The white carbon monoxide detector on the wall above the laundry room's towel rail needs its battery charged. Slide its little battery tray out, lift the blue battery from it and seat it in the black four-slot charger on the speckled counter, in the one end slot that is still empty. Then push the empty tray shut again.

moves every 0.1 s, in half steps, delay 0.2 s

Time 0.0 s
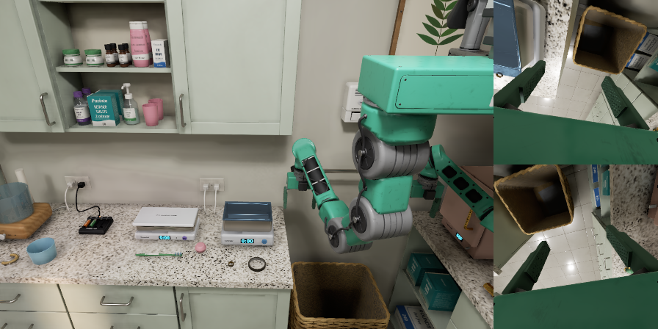C527 R667679497500600500600500497104e693636408 L554679512500600500600500497104e573642423

hold
E510503
E535509
E568518
E599526
E617531
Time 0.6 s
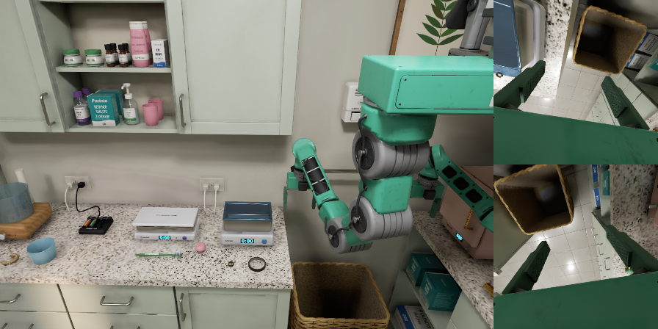C527 R667679497500600500600500497104e693636408 L554679512500600500600500497104e573642423

E616530
E597525
E563517
hold
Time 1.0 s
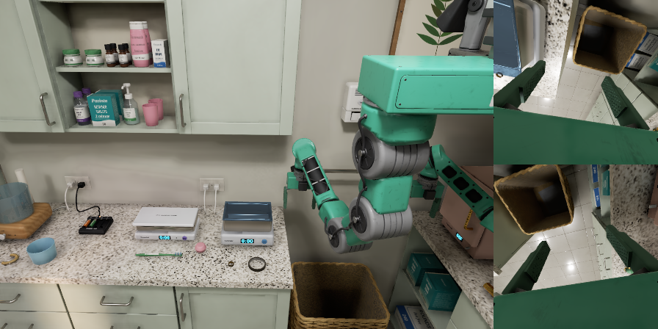C527 R667679497500600500600500497104e693636408 L554679512500600500600500497104e573642423

hold
hold
hold
hold
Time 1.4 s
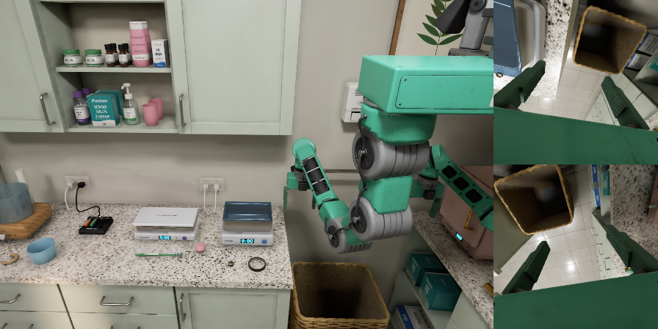C527 R667679497500600500600500497104e693636408 L554679512500600500600500497104e573642423

hold
hold
B492500500
B478500500
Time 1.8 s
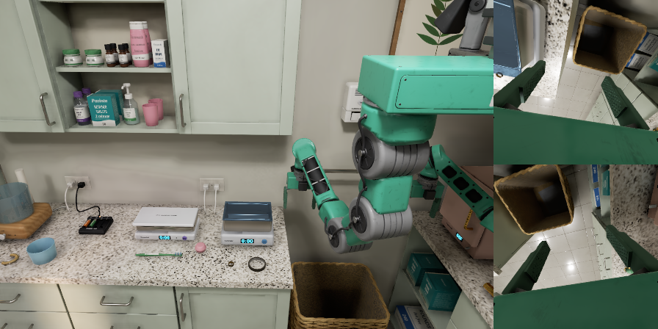C527 R667679497500600500600500497104e693636408 L554679512500600500600500497104e573642423

B466500500
B461500500
B468500500
B483500500
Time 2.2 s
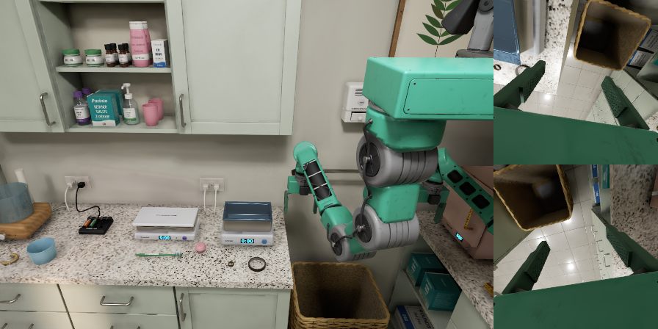C527 R666679484500600500600500497104e692636396 L554679499500600500600500497104e573642411

hold
hold
hold
hold
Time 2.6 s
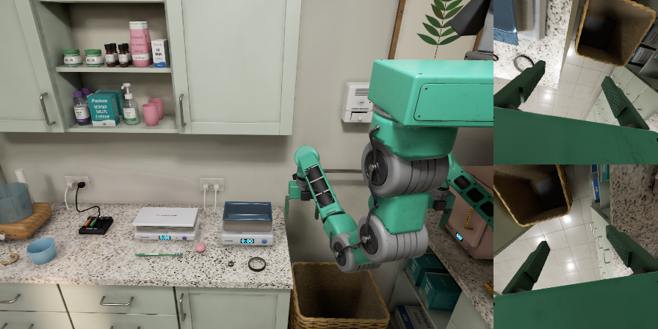C527 R666679480500600500600500497104e692636391 L554679495500600500600500497104e573642406

hold
R506498490 L509488505503500499500
R511496476 L521474512504500500500
R517496462 L533456519509500501500
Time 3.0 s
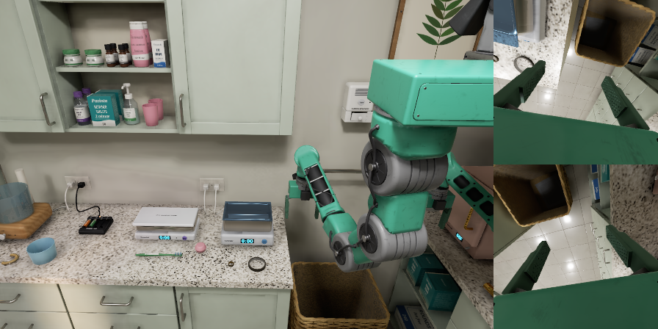C527 R666679480500600500600500497104e693636391 L554679496500600501600500497104e573642406

R520494456 L542446527512500500495
R521494455 L551432532514500499500
R522494457 L561420538516500500492
R517496466 L565414540517500498500
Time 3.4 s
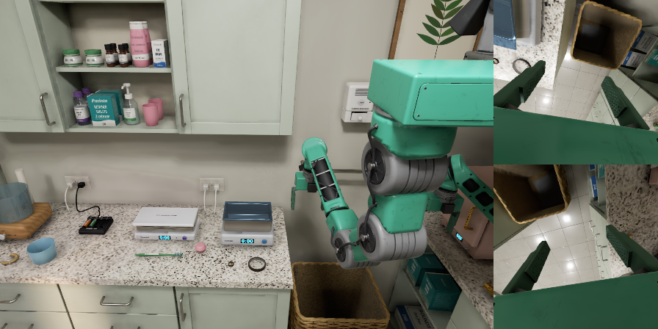C527 R670678471500600500600500497104e695636382 L562668501500600508600500497104e574640409

R512498475 L568412539517500498500
R506498485 L567412541517500498496
L568410542519500499495
R500500500 L567412541519500499500
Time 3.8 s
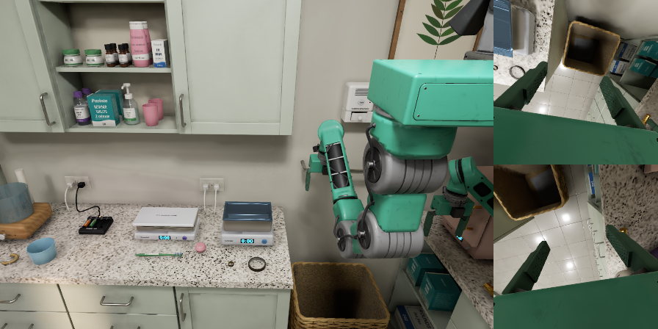C527 R673677466500600500600500497104e696636377 L576650509500598520600500497094e577637415

L567410541519500499500
L567410541517500498500
L568410539519500499495
L568408539519500499500
